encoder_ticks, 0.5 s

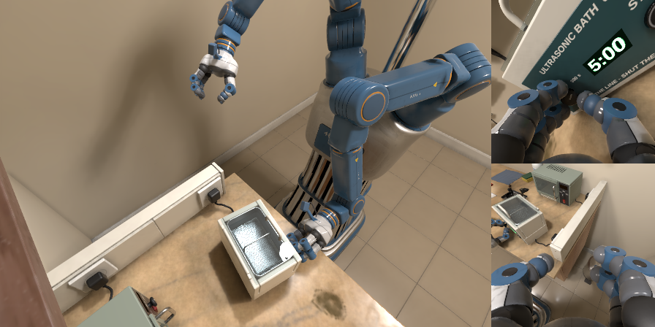R joints -30 27 -65 120 -86 -47 138, 517 -276 307, 72 35 -60, 44 -90 1, 45, tips 0 -35 116, 15 33 117, -15 33 117. L joints -23 91 -38 106 11 -86 66, 584 141 55, 99 -9 -14, -16 -70 -70, 8, tips 0 16 115, 17 -15 117, -16 -15 116. Torso joints 296. Camera 850 229 729, -43 -46 -78, -74 68 0
1707,2354,1310,3418,1074,1514,3621,45,0,-35,116,15,33,117,-15,33,117,1784,3080,1614,3254,2174,1070,2801,8,0,16,115,17,-15,117,-16,-15,116,296

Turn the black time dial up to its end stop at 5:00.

1707,2354,1310,3417,1074,1514,3621,45,0,-35,116,16,33,117,-15,33,117,1784,3080,1614,3252,2174,1072,2801,29,0,26,116,15,-26,118,-15,-25,118,296
